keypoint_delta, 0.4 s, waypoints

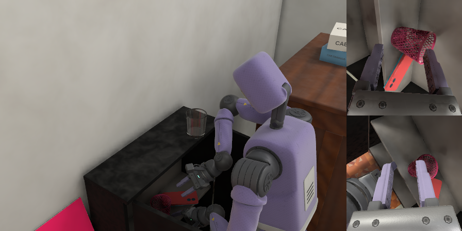R 28 868 930, -76 64 -7, -42 -42 80, 29. L 15 1022 922, -69 62 36, -46 -77 44, 51. Camera 1584, 0 52 85, 100 1 0

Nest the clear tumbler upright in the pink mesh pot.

R499330504532533539544538546 L500500500
